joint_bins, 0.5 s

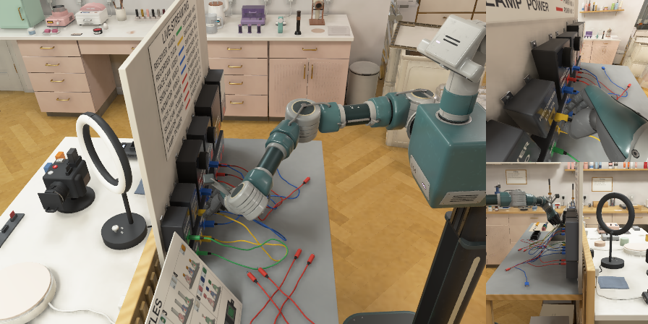R joints 91 -2 -101 61 -129 110 -10, 677 10 180, 61 -12 -78, -16 -99 3, 4, tips 14 33 125, 16 59 126, 7 45 63, -10 43 56, -22 42 51. Torso joints 731. Base. Camera 577 896 972, 0 -81 -58, -100 3 -3

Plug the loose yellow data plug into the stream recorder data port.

128 124 127 117 127 123 123 0 131 143 117 131 114 116 128 128 128 128 128 128 128 128 128 128 128 128 128
